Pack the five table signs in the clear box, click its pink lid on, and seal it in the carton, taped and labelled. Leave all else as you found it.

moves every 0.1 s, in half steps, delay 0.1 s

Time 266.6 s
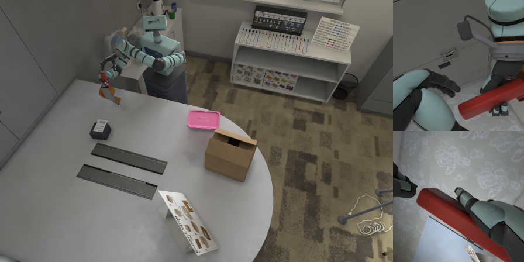C555 R341823586583459462456495410000t556580566i518541571m504541565e320885683 L340812604498546411599513505078t513506604i518416605m504414605e428810612

R464488517501498506500i500499496 L513510508527486521500t499514494i500487493m500487494
R464488519 L514510510529486520500t498509495
R466490521501498506500i500498495 L514510510527484519500m500496498e504496499
R464490519 L512510511527484519500t500501498
R462488519499498506500m500499495 L512510511527486521500
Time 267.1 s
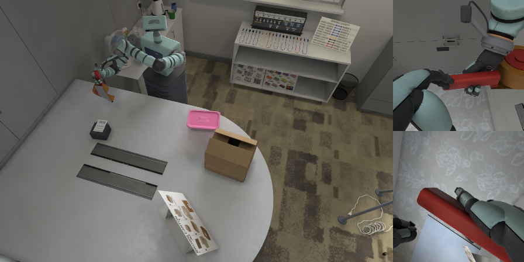C555 R329822590585462463458494410000t556580566i518541571m504541565e314883687 L343817606499570428592529527081t511521597i518400598m504399599e429809611

R462490519i500498495 L512510511529486520500t501501500
R464490517501498506500 L513510508529486520500
R466490517m500499495 L513512506527484521500
R466488517501500504500i500498495 L515512508527484521500
R464488519501498506500 L515510510527486519500
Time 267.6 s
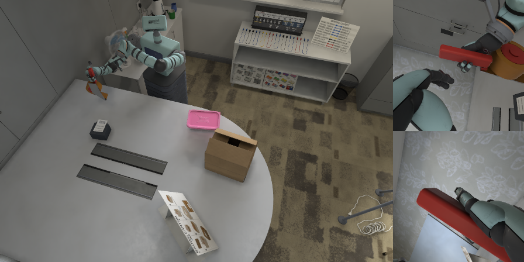C555 R317820595586465464459492409000t556580566i518540570m504540564e310880689 L345822609492586449580536548081t512522597i518400598m504399598e432810610

R464490519 L514510510527486519500
R464490519501498504500i500498495 L513512508527484521500
R466490517501498506500m500499495 L513512508529484520500
R464490517 L515512508529486520500
R466488519501500506500 L515514508527486521500
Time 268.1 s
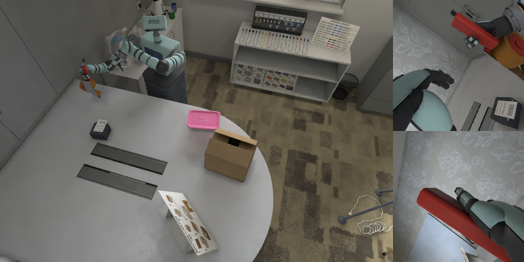C555 R306819600588467466461491408000t556580566i518540570m504540564e306876691 L347826611480594471564534569081t512522597i518400598m504399598e437811607

R466488519501498506500i500498495 L515514508527486519500
R466490517501498506500 L515512508527486519500
R466490517 L515512510529484520500
R464490519499498506500 L515514508529484520500
R464490519 L515514508527486519500
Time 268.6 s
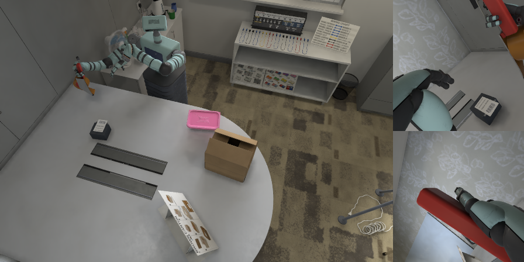C555 R295818604590470468463489408000t556580566i518539570m504539564e303870692 L350831614464593493547525585081t512522597i518400598m504399598e442813604

R466488519501500506500 L515514508527486519500
R466488519 L515514510527484521500
R466488517501498506500 L515514510527484521500
R466490517 L515514510529486520500
R476490515i500498495 L513510506522490515500
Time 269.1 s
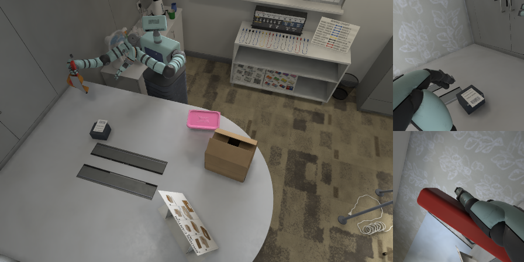C555 R285816608591472469465489407000t556580566i518539570m504539564e300864692 L352835616448585508532510594081t512522597i518400598m504399598e447816602

R493492509501500504500 L508504503
hold
L502498502500500500500
hold
L504496501
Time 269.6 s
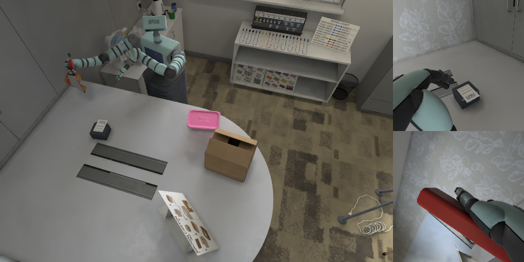C555 R282816609591473469465488407000t556580566i518539570m504539564e299860692 L353836617444582513528505596081t512522597i518400598m504399598e449818601

hold
R508494499 L506496501
L506496501
hold
R506496503
hold
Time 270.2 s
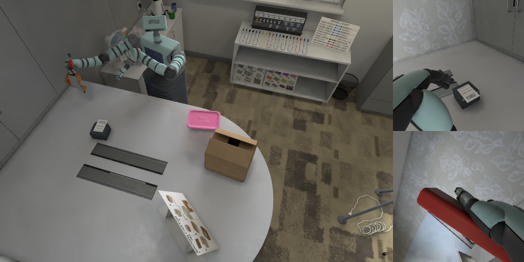C555 R282816609591473469465488407000t556580566i518539570m504539564e299860692 L353836617444582513528505596081t512522597i518400598m504399598e449818601

hold
R506494503 B497504498
B493510495
B488517492
B482525489
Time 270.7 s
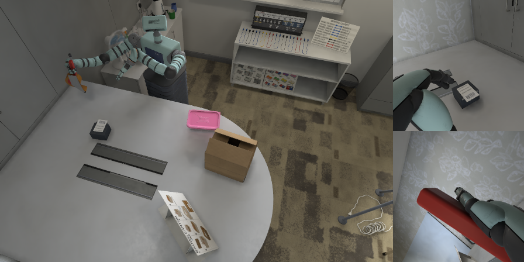C555 R283817610591473468464489407000t556580566i518539570m504539564e302860693 L354836617445582513529505595081t512522597i518400598m504399598e451818601

B477532486
B473537483
B470542481
B467547479
B465551477
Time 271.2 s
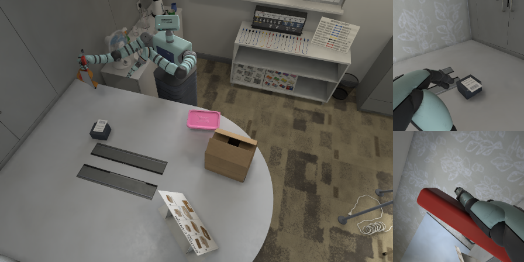C555 R306816621588473462457488410000t556580566i518539570m504539564e330860703 L377836623445582517536505593081t512522597i518400598m504399598e473818599

B463553476
B461555475
B461556475
B462555476
B462553476
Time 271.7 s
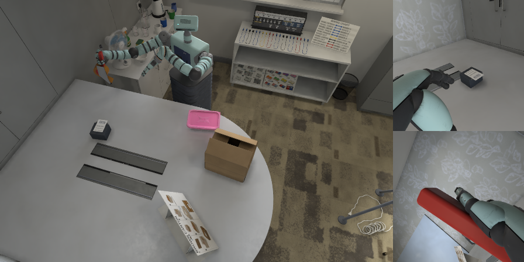C555 R336816633584473453449488415000t556580566i518539570m504539564e367860711 L407836628447582522545505589081t512522597i518400598m504399598e499818595

B464551477
B467548479
B470543480
B473538482
B477532486
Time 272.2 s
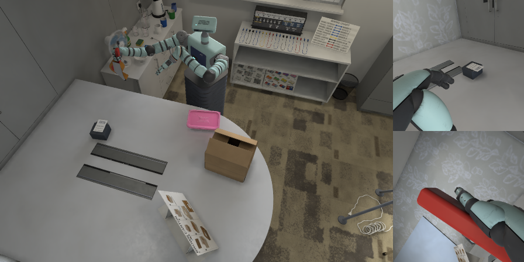C555 R360816639580473447443488419000t556580566i518539570m504539564e394860715 L430836629449582526551505586081t512522597i518400598m504399598e517818591

B482525489
B487519491
B491512494
hold
B500503500
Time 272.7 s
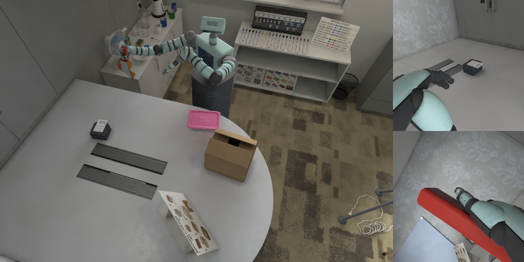C555 R371816642579473444440488421000t556580566i518539570m504539564e410859717 L441836629450582528554505584081t512522597i518400598m504399598e528818587

B500507500
B499511499
B499516498
B498522497
Rm500499495 B498527497
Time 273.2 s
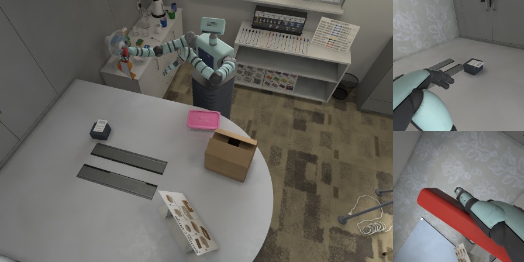C555 R374816638578473444439488421000t556580566i518539570m504539564e416860713 L444836625450582528555505583081t512522597i518400598m504399598e533818582

B498531496
B497535496
B496540495
B496544495
B496548494
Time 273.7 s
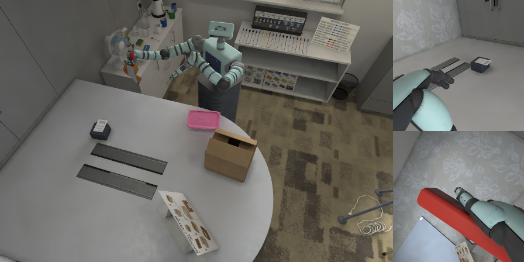C555 R388816627577473443438488422000t556580566i518539570m504539564e431860700 L458836612451582529556505582081t512522597i518400598m504399598e546818567

B496551494
B496554494
B496558493
B495561493
B495563493
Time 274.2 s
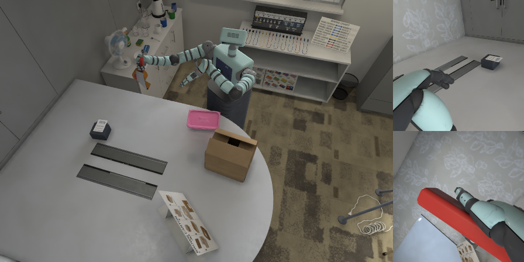C555 R409816608576473441436488424000t556580566i518539570m504539564e453860680 L479836592451582530558505581081t512522597i518400598m504399598e565818545

B495566492
B495568492
B495569492
B494570492
B494571491
